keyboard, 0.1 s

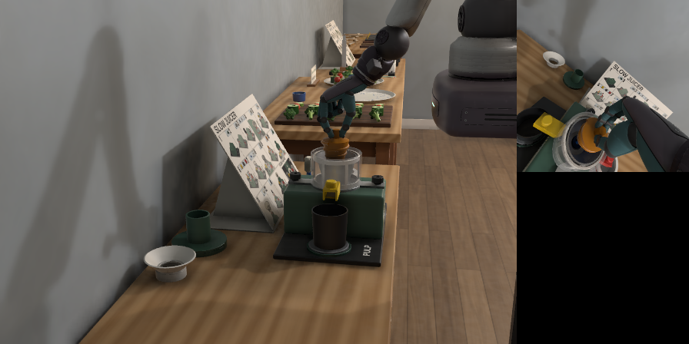R 170 353 1398, -3 100 2, -97 -3 25, 7, tips 15 33 124, 24 56 125, 6 55 125, -10 43 56, -22 42 51. Base. Camera 603, -1 30 95, 100 3 0

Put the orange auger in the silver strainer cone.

> d1 f6 x7
